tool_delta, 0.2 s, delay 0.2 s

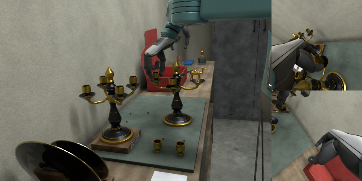R 196 145 1110, 0 100 0, -100 0 1, 28, tips 15 17 124, 15 76 125, 6 44 74. L 59 205 852, 0 100 0, 86 0 51, 17, tips 15 -25 124, 15 -69 126, 6 -43 74. Camera 408, -2 30 95, 100 8 0

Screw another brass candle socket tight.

R500500500t500500500i500501500m500500500 L499500500500501494500t500500500i500501500m500499500
